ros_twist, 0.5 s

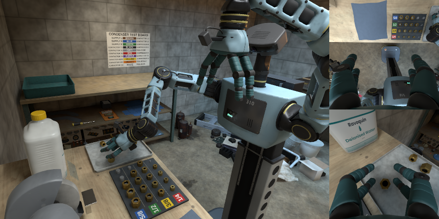R 628 -263 67, 59 -52 -61, -66 -75 1, 40, tips 19 -28 131, 19 28 131, -19 28 131, -19 -28 131. L 443 158 452, 0 0 -100, 0 -100 0, 112, tips 19 66 131, 19 -66 131, -19 -66 131, -19 66 131. Base. Camera 819 489 581, -49 -78 -38, -86 52 5

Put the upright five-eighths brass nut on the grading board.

right_twist: {linear: {x: 0.003, y: 0.005, z: -0.017}, angular: {x: 0.18, y: 0.25, z: 0.27}}
right_gripper: {position: 0.041}
right_thumb: {thumb_x: 0.000, thumb_y: 0.000, thumb_z: 0.000}
right_index: {index_x: 0.000, index_y: 0.000, index_z: 0.000}
right_middle: {middle_x: 0.000, middle_y: 0.000, middle_z: 0.000}
right_ring: {ring_x: 0.000, ring_y: 0.000, ring_z: 0.000}
left_twist: {linear: {x: 0.000, y: 0.000, z: 0.000}, angular: {x: 0.00, y: 0.00, z: 0.00}}
left_gripper: {position: 0.112}
left_thumb: {thumb_x: 0.000, thumb_y: 0.000, thumb_z: 0.000}
left_index: {index_x: 0.000, index_y: 0.000, index_z: 0.000}
left_middle: {middle_x: 0.000, middle_y: 0.000, middle_z: 0.000}
left_ring: {ring_x: 0.000, ring_y: 0.000, ring_z: 0.000}
cmd_vel: {linear: {x: 0.000, y: 0.000}, angular: {z: 0.000}}
